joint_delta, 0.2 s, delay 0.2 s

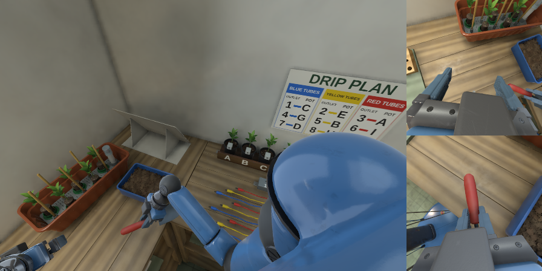R joints -8 0 110 32 -95 -60, 459 -44 112, 15 55 -82, 97 -25 1, 22. L joints 0 3 141 0 -110 0, 480 219 274, 57 1 -82, 1 -100 0, 94. Torso joints 716. Base. Camera 95 -51 847, 57 -46 -68, -62 -78 0

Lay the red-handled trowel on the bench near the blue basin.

R452589418535422403478 L501500500501500500500
